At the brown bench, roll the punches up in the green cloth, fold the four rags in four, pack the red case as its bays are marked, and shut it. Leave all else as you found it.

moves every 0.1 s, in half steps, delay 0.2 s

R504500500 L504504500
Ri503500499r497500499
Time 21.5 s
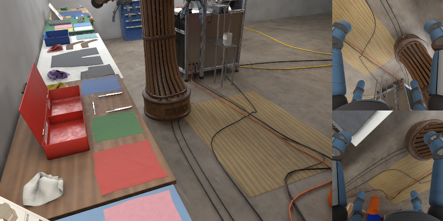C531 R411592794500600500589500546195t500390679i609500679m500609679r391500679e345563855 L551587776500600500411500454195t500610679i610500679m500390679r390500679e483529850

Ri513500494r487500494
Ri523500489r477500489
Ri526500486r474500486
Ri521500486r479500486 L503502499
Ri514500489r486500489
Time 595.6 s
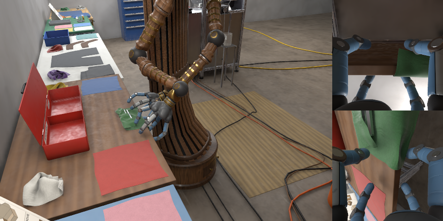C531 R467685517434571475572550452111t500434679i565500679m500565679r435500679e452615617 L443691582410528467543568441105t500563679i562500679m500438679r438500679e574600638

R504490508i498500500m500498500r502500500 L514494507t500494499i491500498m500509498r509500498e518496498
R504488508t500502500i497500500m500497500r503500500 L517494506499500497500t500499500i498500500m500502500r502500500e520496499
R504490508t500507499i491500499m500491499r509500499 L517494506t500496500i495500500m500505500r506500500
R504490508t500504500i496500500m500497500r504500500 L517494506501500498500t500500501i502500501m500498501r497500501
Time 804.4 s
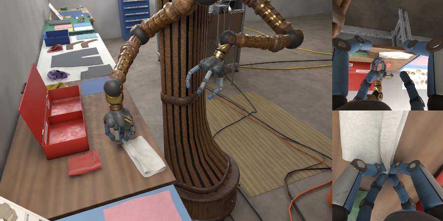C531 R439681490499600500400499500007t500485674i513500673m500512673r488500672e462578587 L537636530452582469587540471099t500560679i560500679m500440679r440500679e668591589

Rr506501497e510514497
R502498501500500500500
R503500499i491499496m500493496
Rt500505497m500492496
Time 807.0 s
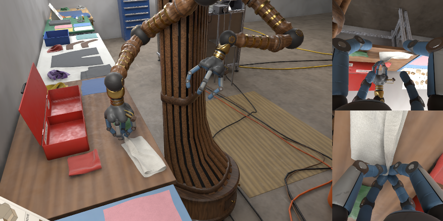C531 R442673488500600500400500500004t500487675i512500673m500511673r490499672e463579588 L537636530452582469587540471099t500560679i560500679m500440679r440500679e668591589

hold
hold
hold
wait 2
R504480495499494504500e506508500 L498500499497504501500t500499500i499500500m500501500r501500500
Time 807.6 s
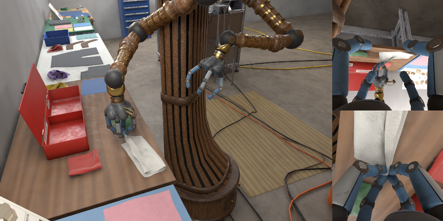C531 R442670488500600500400500500004t500487675i512500673m500511673r490499672e460575588 L537636530452582469587540471099t500560679i560500679m500440679r440500679e668591589

R507462486497488507500e504506501 L494500498493506502500t500498500i498500500m500502500r502500500
R510454485497484507500e503506499 L494500498493508502500t500496499i495500499m500505499r505500499
R508454484499484508500e501504498 L494500498493508502500t500498500i498500500m500502500r502500500
R509456482498484510500e502506494 L493500497493508502500t500497499i496500499m500504499r503500499
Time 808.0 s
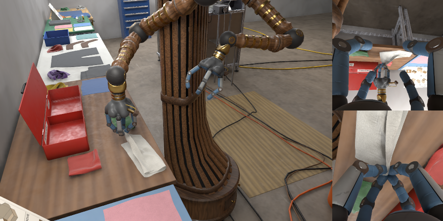C531 R443665486496600499400496494004t500487675i512500673m500511673r490499672e461575588 L536636529450581469585540467097t500558679i559500679m500441679r441500679e668590589

R509456482498484510500e500504496 L493500497492506499500t500499500i499500500m500501500r501500500
R510458485498484510500e504510495 L493498495491506501500t500497500i496500500m500504500r504500500
R508456484498486510500e508518495 L494498498493508502500t500499501i499500501m500501501r500500501
R510456485497486507500e503512493 L496500499493508502500t500498500i497500500m500503500r502500500
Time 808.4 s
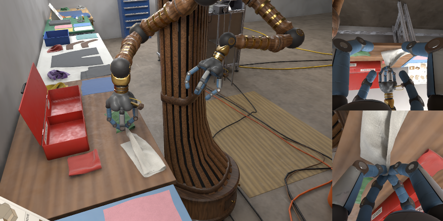C531 R445655482490599497402489482004t500487675i512500673m500511673r490499672e461576588 L535636528448579467583538460091t500555678i555500678m500445678r444500678e668589588

R510456485497484507500e503512493 L493500495491508501500t500501500i500500501m500501500r499500500
R504454484500482511500e503516486 L488500493487510500500t500499500i501500500m500499500r501500500
R498452482502480511500e503520482 L482500491481514499500i499500500m500500501r501500500
R496450482502478511500e501520479 L478502490477516498500t500497500i495500499m500505499r504500500
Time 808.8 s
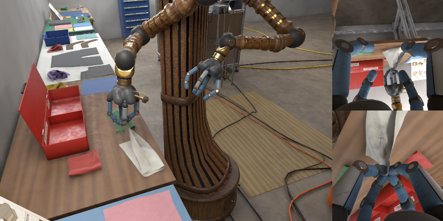C531 R446645478484598493406482471004t500487675i512500673m500511673r490499672e462579587 L533636527445576466580536452087t500554679i554500679m500447679r445500678e669589587

R497450486501478513500e501518481 L478502490477516500500t500499500i498500500m500502500r501500500
R497452486501478513500e500518478 L478500490477514500500r501500501
R497452484502478511500e496514477 L480500490477514500500i500500501m500499500r499500500
R497450484503478514500e484496479 L479500488477516498500t500499500i501500500r501500500
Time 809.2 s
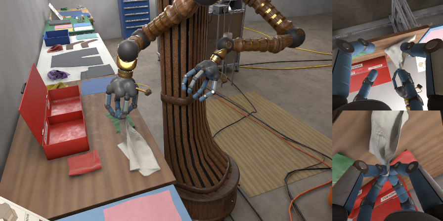C531 R445636474477597492413476457004t500487675i512500673m500510673r490499672e463583583 L528636524442572461575528440083t500552679i551500679m500449679r448500678e668588585

R497450484503478514500r508501496e475480482 L480500486477516498500t500498500i499500500m500501500r502500500
R497450484502478511500e481490482 L478500490477516500500t500497499i495500498m500505499r505500499
R497450486502480511500e489502479 L478502490477516500500t500498500i498500500m500502500r502500500
R497450486501480513500e484492481 L480502490477514498500t500498499i496500499m500503499r503500499
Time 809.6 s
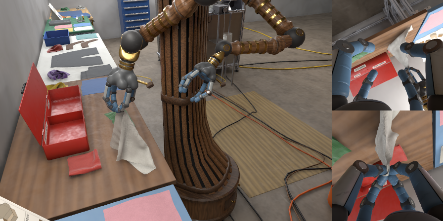C531 R444624470469594489426468441004t500487675i512500674m500510673r490499672e460583579 L523636521437564456566514426082t500551679i551500679m500449679r449500679e666588583

R497452486501478513500e478478485 L479500488477514498500t500495499i493500498m500506498r507500498
R496454488503480514500e483488483 L474502484475512497500t500500501i499500500m500501500r501500500
R495458490504484512500e492504476 L469504480472510496500t500498500i496500500m500504500r504500500
R497460490504484512500e487496478 L467506479472510496500t500501500i501500501m500499501r499500501
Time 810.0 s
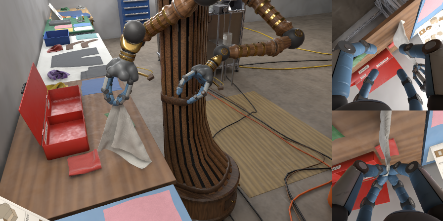C531 R443613466462591485439463430004t500487675i512500674m501511673r490499673e456580576 L518637517433557453557499418073t500547678i545500677m500454677r454500677e665588581

R497460490504484512500 L468506477472510496500t500496499i495500499m500505499r505500499
R496458492503484514500 L468506477470508495500t500500501i500500501m500500501r500500501
R496458492505484515500e481482482 L468504477470508495500t500497500i496500499m500504499r504500499
R496458492506484513500e484490479 L468506477472508496500t500501501i501500501m500499501r499500501
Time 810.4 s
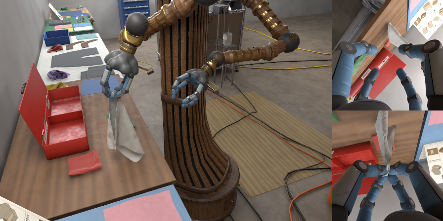C531 R442604463456588483452460422004t500487675i512500674m501511673r490499673e453578572 L510638512431549447550479416070t500546678i543500678m500456678r456500678e659593580

R497460490504486512500e486492480 L469506475472508496500t500499501i502500501m500499501
R497460490504486512500e485488482 L469506475469508497500t500498500i498500500m500502500r502500500
R496462492504486512500e489494483 L469504475472508496500t500498500i500500501m500500501r500500501
R499476497502490507500e497502490 L472506479478506496500
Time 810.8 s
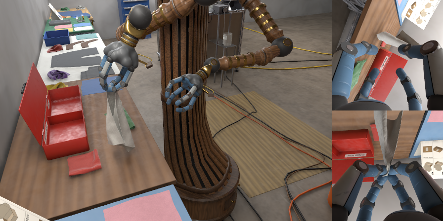C531 R441596461450585481464460416004t500487675i512500674m501511673r490499673e449575568 L504639507429541442544461419070t500546679i543500678m500456678r456500678e652598580

L474506479482502496500t500498500i500500501m500501500r501500500
R501498503499500502500 L474504478484502496500t500497499i495500498m500505498r505500498
L474506478484502496500t500498500i498500500m500502500r503500500
L474506478484500496500t500498499i496500498m500503499r503500499
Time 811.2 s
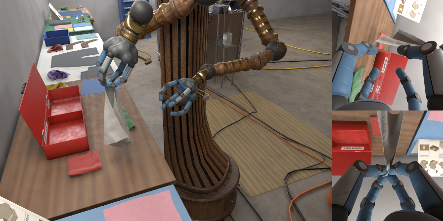C531 R440591460447582478473459413004t500487675i512500674m501511673r490499673e448575566 L496640500428532439538445426066t500543679i543500679m500457679r457500679e645603580

L474506479485502494500t500495499i492500498m500507498r506500498
L476504478485502494500t500499500i499500500m500501500r501500500
L478504479487502495500t500497499i495500499m500505499r505500499
L487502489t500501501i504500502m500497502r497500502
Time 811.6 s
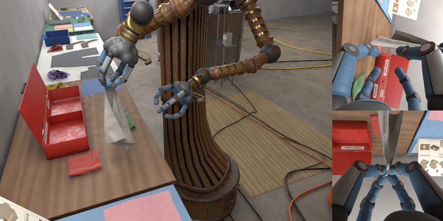C531 R440591460447582478473459413004t500487675i512500674m501511673r490499673e448574566 L490642495428528437535435432056t500539678i536500677m500463677r463500677e637607579

L496500499t500501501
hold
hold
hold
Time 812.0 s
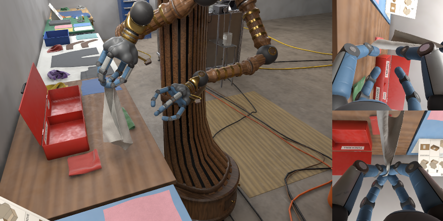C531 R440591460447582478473459413004t500487675i512500674m501511673r490499673e448574566 L487642493428526436533432435058t500539679i539500679m500461679r461500679e633608578

hold
L503498499
hold
hold
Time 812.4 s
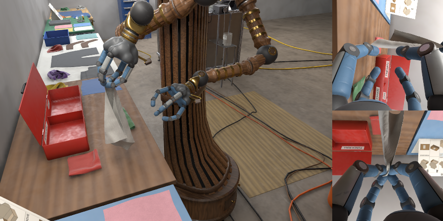C531 R440591460447582478473459413004t500487675i512500674m501511673r490499673e448574566 L488642493428526436533432435059t500540679i539500679m500461679r460500679e633608578

hold
hold
hold
L500500500
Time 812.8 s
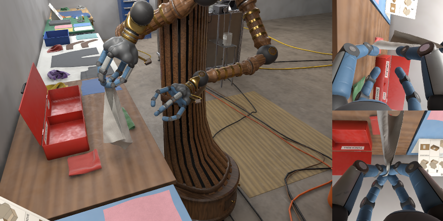C531 R440591460447582478473459413004t500487675i512500674m501511673r490499673e448574566 L488642492428526436533432435059t500540679i539500679m500461679r460500679e633608578

hold
hold
hold
hold
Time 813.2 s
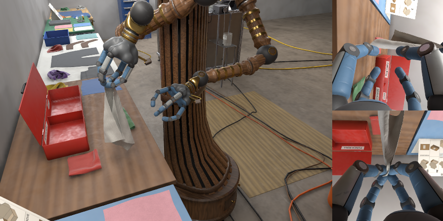C531 R440591460447582478473459413004t500487675i512500674m501511673r490499673e448574566 L488642492428526436533432435059t500540679i539500679m500461679r460500679e633608578

hold
hold
hold
hold
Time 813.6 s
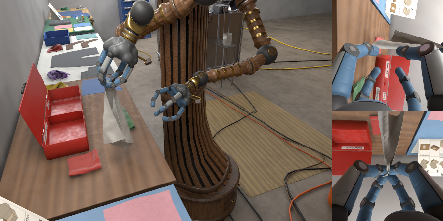C531 R440591460447582478473459413004t500487675i512500674m501511673r490499673e448574566 L488642492428526436533432435059t500540679i539500679m500461679r460500679e633608578

hold
hold
hold
hold
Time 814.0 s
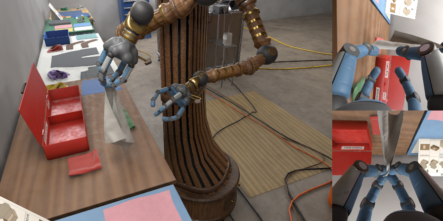C531 R440591460447582478473459413004t500487675i512500674m501511673r490499673e448574566 L488642492428526436533432435059t500540679i539500679m500461679r460500679e633608578

hold
hold
hold
hold
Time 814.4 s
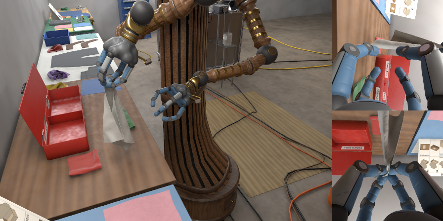C531 R440591460447582478473459413004t500487675i512500674m501511673r490499673e448574566 L488642492428526436533432435059t500540679i539500679m500461679r460500679e633608578

R501498503506490502500e505508493
R499498502513482505500e505514491
R500498500515478506500
R502498501515478506500e491486501
R501498503512478507500e498496499
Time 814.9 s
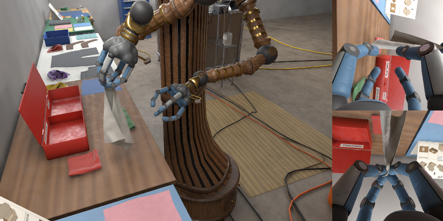C531 R440591460447582479479463409004t500487675i512500674m501511673r490499673e449576566 L488642492428526436533432435059t500540679i539500679m500461679r460500679e633608578

R501498503512478507500e504510495
R501498503515478506500e500504496
R500498500515478506500e500504494
R500498500513480505500e503510493
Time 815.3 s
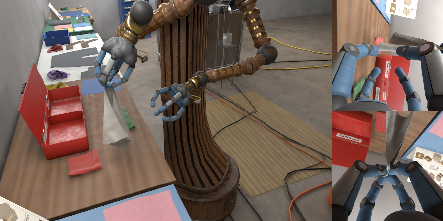C531 R440591460447582478497472404004t500487675i512500674m501511673r490499673e449575566 L488642492428526436533432435059t500540679i539500679m500461679r460500679e633608578

R501498503512480507500
R501498503514478507500e492484504
R501498503515478506500e496496499
R501498503513478505500t500507497e505510493
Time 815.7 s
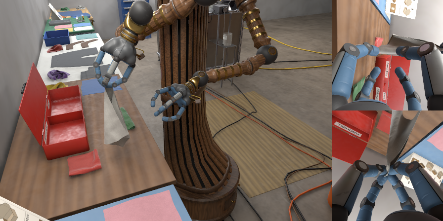C531 R440591460447582478513483402004t500487675i512500674m501511673r490499673e449575566 L488642492428526436533432435059t500540679i539500679m500461679r460500679e633608578

R500498500513478505500e501504496
R500498500514478507500e500504496
R501500503514480507500i489500494m499490495e503510493
R501498503513480505500r508501495
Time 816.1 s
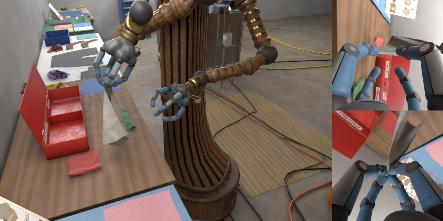C531 R440591460447582478531494405004t500487675i512500674m501511673r490499673e449575566 L488642492428526436533432435059t500540679i539500679m500461679r460500679e633608578

R502498501513478505500t500507496e492484504
R501498503515478506500i488500493r509501495e496496500
R501498503515478506500e502510494
R499498502513478505500e501504496
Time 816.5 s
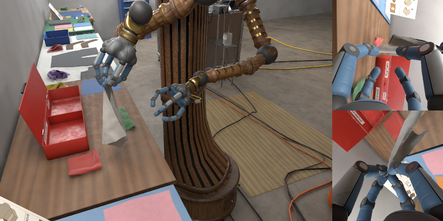C531 R439591460447582478546506411003t500487675i512500674m501510674r490499673e448574566 L488642492428526436533432435059t500540679i539500679m500461679r460500679e633608578

R500498500512478507500e501504496
R501498503514478507500e505510493
R501498503512480507500
R502498501507488503500
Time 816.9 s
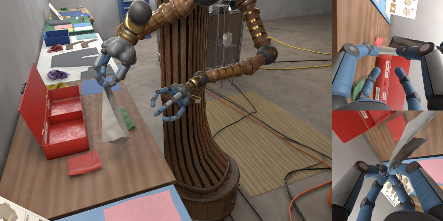C531 R439591460447582478559518421003t500488675i512500674m501510674r490499673e449576566 L488642492428526436533432435059t500540679i539500679m500461679r460500679e633608578

hold
R501498503
hold
hold
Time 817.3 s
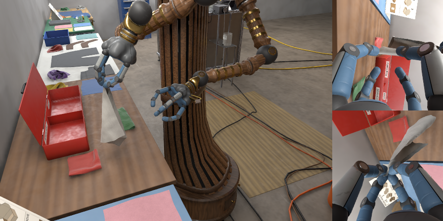C531 R439591459447582478566524429003t500488675i512500674m501510674r490499673e448575566 L488642492428526436533432435059t500540679i539500679m500461679r460500679e633608578

hold
hold
hold
hold
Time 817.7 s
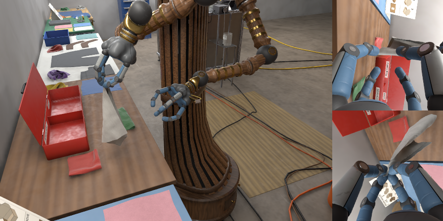C531 R439591460447582478566524429003t500488675i512500674m501510674r490499673e449575566 L488642492428526436533432435059t500540679i539500679m500461679r460500679e633608578

hold
hold
hold
hold
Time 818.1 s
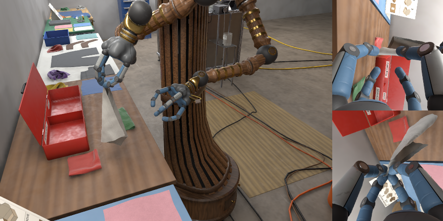C531 R439591460447582478566524429003t500488675i512500674m501510674r490499673e449575566 L488642492428526436533432435059t500540679i539500679m500461679r460500679e633608578

hold
hold
hold
hold
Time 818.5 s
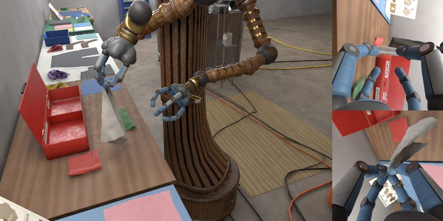C531 R439591460447582478566524429003t500488675i512500674m501510674r490499673e449575566 L488642492428526436533432435059t500540679i539500679m500461679r460500679e633608578

hold
hold
hold
hold
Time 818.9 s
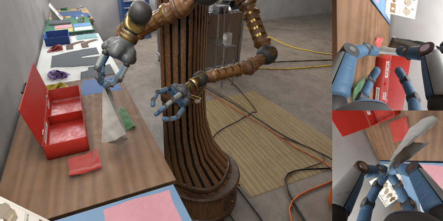C531 R439591460447582478566524429003t500488675i512500674m501510674r490499673e449575566 L488642492428526436533432435059t500540679i539500679m500461679r460500679e633608578

hold
hold
hold
L487496489501506498500t500499500i498500500m500502500r501500500
L473494475502514494500t500496499i493500498m500507498r506500498
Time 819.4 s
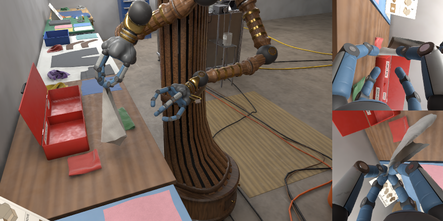C531 R439591460447582478566524429003t500488675i512500674m501510674r490499673e449575566 L488642492428526436533432435059t500540679i539500679m500461679r460500679e633608578

L467492468503518493500t500498500i497500500m500503500r502500500
L468490467503518493500t500498499i497500499m500503499r503500499
L469490469504518495500t500494498i492500497m500508497r508500497
L468490471505518493500t500496500i496500500m500504500r503500500
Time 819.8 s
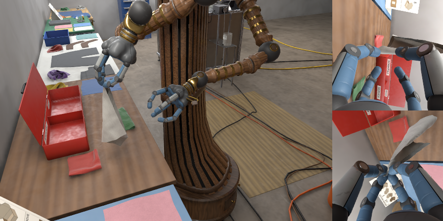C531 R439591460447582478566524429003t500488675i512500674m501511674r490499673e449575566 L482642488424530442525432432052t500537678i535500678m500465678r464500678e631599566

L468490471503518493500t500498501r502500501
L468490471503516493500t500499502i499500502m500501502r500500502
L468492471505516493500t500497501r502500501
L467492468503518493500t500496500i496500500m500503500r504500500
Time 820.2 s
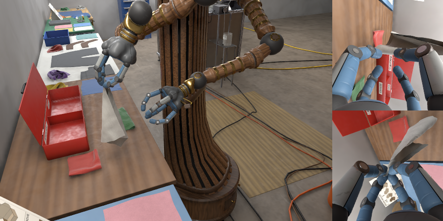C531 R439591460447582478566524429003t500488675i512500674m501510674r490499673e449575566 L475640481418535454513432427044t500533678i531500678m500469678r467500678e625584550

L467492468503518493500t500496500i497500500m500503500r504500500
L466490470503516493500t500497498i495500498m500505498r504500498
L469490469503516493500t500492496i489500495m500511495r510500495
L468492471505518493500t500496501i496500501m500504501r503500501
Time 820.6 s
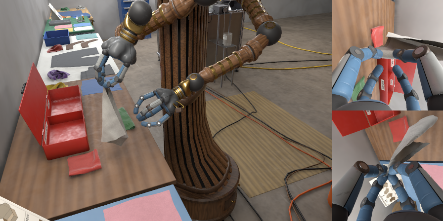C531 R439591459447582478566524429003t500488675i512500674m501510674r490499673e449575566 L467639474415540465500434425038t500529679i528500679m500471679r470500679e614568538

L467492468505518493500t500499502i500500502
L468490471503516493500t500500502r499500503
L475496482t500498499i497500499m500503499r503500499
L481504493t500499500i501500500m500500499r502500500
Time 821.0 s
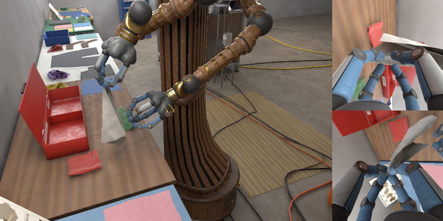C531 R439591460447582478566524429003t500488675i512500674m501510674r490499673e449575566 L459638468413545478487437424027t500524679i523500678m500477678r475500678e598556532

L483510500i501500500m500499500
L484508498
L484510498
L484510496
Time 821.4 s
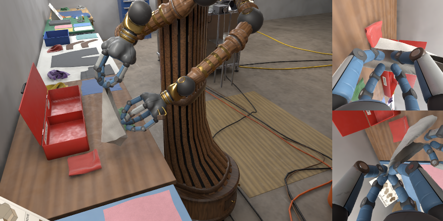C531 R439591460447582478566524429003t500488675i512500674m501510674r490499673e449575566 L454638465413547482482437424026t500523679i523500678m500477678r476500679e589554531

L484508498
L485508499
L493504497
L500500494500500500500
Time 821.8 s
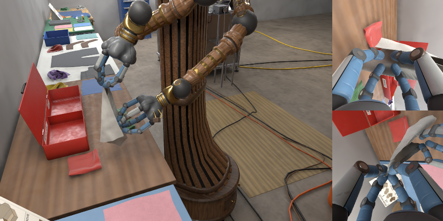C531 R439591460447582478566524429003t500488675i512500674m501510674r490499673e449575566 L450640464413547482482437424027t500523679i524500679m500476679r476500679e583556532

L504498491
L503498493
L503498493
L505498493
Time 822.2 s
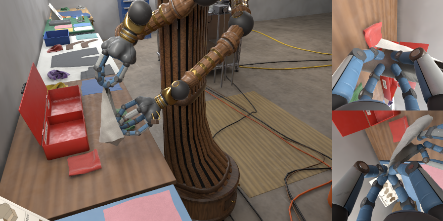C531 R439591460447582478566524429003t500488675i512500674m501511674r490499673e449575566 L449641462413547482482438424027t500523679i524500679m500476679r476500679e580557533

L505498491
L505498491
L503498493
L504498491
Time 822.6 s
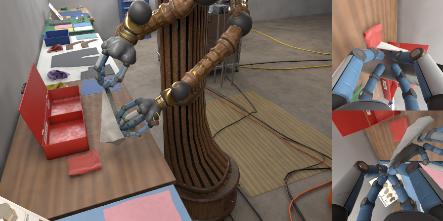C531 R439591460447582478566524429003t500488675i512500674m501511674r490499673e449575566 L449641460414547482482438424027t500523679i524500679m500476679r476500679e579558533

L503498493
L502498494
L503498497
hold
